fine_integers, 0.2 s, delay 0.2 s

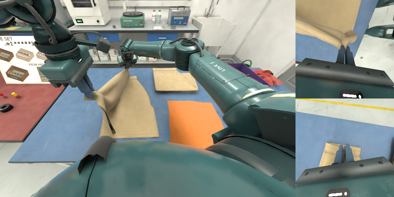R 730 -122 100, 57 2 -82, 6 -100 1, 8. L 368 57 253, 1 -1 -100, -93 37 -1, 5. Base. Head -22 49. Camera 102 -29 472, 61 -24 -75, -37 -93 0
73031,-12213,9956,-29921,-933,-9313,765,36771,5729,25291,17682,-25956,164,480,0,0,0,-3802,8514

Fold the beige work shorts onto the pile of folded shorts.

73613,-10634,10230,-29931,-947,-9345,555,38088,10042,25089,17666,-25955,95,0,1,10,1,-3809,8509
